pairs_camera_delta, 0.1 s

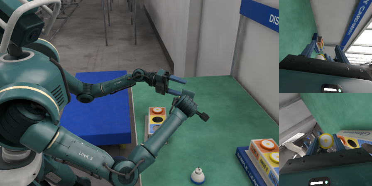R 182 42 1050, 12 -2 99, -30 95 6, 48. L 191 -21 1114, 90 29 -33, -1 -72 -69, 66. Base. Camera 704, -2 -87 -49

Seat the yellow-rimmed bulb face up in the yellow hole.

R: position x=-27 y=+4 z=+0 rotation rx=-8.6 ry=-0.3 rz=-15.5 grip=-8 | L: position x=-6 y=-9 z=+9 rotation rx=+0.0 ry=-0.1 rz=-0.1 | base forward=+0 left=+0 turn_left=+0.0
